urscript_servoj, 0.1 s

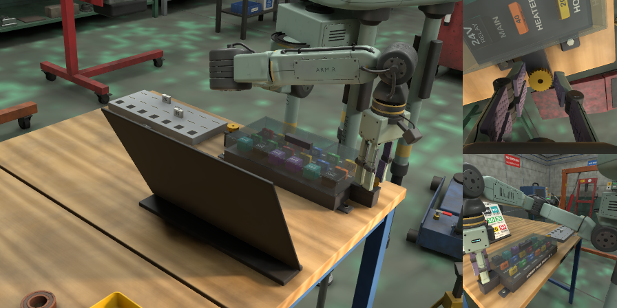R joints -25 106 -74 99 109 -103 -145, 337 468 929, 1 -1 -100, -100 -5 -1, 36. Torso joints 561. Base. Camera 1104 1175 1487, -45 -76 -47, -87 49 5
servoj([-0.4317, 1.8502, -1.2979, 1.7278, 1.8977, -1.7977, -2.5334])
rq_move(179)
set_torso([0.561])
set_base([0.000, 0.000, 0.0000])

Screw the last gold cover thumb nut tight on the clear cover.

servoj([-0.4411, 1.8147, -1.2694, 1.7343, 1.8650, -1.8303, -2.8846])
set_torso([0.562])
set_base([0.000, 0.000, -0.0001])
